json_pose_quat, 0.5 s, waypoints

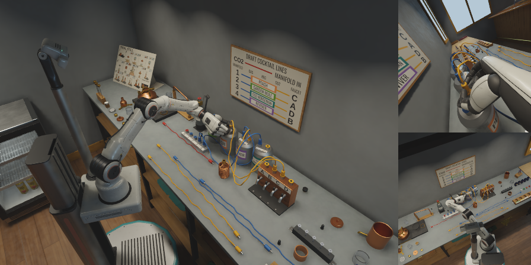R 796 285 1007, 88 -10 -47, -10 -99 4, 4, tips 24 49 155, 25 87 157, 9 62 105, -14 57 94, -30 55 85. Base. Camera 358 -1015 2029, 13 78 -61, 98 -21 -6
{"arm": {"position": [0.796, 0.285, 1.007], "rotation": [0.043, 0.858, -0.030, 0.512], "gripper": 0.004, "thumb": [0.024, 0.049, 0.155], "index": [0.025, 0.087, 0.157], "middle": [0.009, 0.062, 0.105], "ring": [-0.014, 0.057, 0.094], "little": [-0.030, 0.055, 0.085]}, "base": [0.000, 0.000, 0.000]}

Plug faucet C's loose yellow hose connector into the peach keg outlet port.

{"arm": {"gripper": 0.000, "thumb": [0.028, 0.075, 0.140], "index": [0.030, 0.059, 0.140], "middle": [0.009, 0.062, 0.100], "ring": [-0.014, 0.057, 0.090], "little": [-0.029, 0.055, 0.081]}}
